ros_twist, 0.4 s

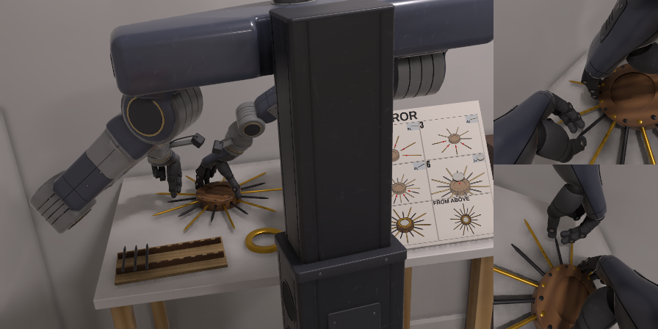R 543 83 831, 0 1 -100, 74 68 0, 96, tips 15 -17 120, 21 112 121, 4 111 123, -12 105 122, -28 101 104. L 548 196 852, 1 3 -100, -97 23 0, 10, tips 15 -34 124, 23 -59 126, 7 -60 125, -10 -40 64, -22 -40 58. Base. Camera -773 248 1479, 90 -17 -40, -22 -97 -9

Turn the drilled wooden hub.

right_twist: {linear: {x: -0.001, y: 0.003, z: 0.013}, angular: {x: 0.00, y: 0.00, z: -0.06}}
right_gripper: {position: 0.096}
right_thumb: {thumb_x: 0.010, thumb_y: -0.038, thumb_z: -0.009}
right_index: {index_x: 0.001, index_y: 0.039, index_z: -0.014}
right_middle: {middle_x: -0.001, middle_y: 0.025, middle_z: -0.008}
right_ring: {ring_x: -0.003, ring_y: 0.020, ring_z: -0.006}
right_little: {little_x: 0.000, little_y: 0.006, little_z: -0.005}
left_twist: {linear: {x: -0.102, y: 0.066, z: 0.031}, angular: {x: -0.02, y: 0.02, z: -0.71}}
left_gripper: {position: 0.010}
left_thumb: {thumb_x: 0.000, thumb_y: 0.000, thumb_z: 0.000}
left_index: {index_x: 0.000, index_y: 0.000, index_z: 0.000}
left_middle: {middle_x: 0.000, middle_y: 0.000, middle_z: 0.000}
left_ring: {ring_x: 0.000, ring_y: -0.001, ring_z: 0.003}
left_little: {little_x: 0.000, little_y: 0.000, little_z: 0.000}
cmd_vel: {linear: {x: 0.000, y: 0.000}, angular: {z: 0.000}}
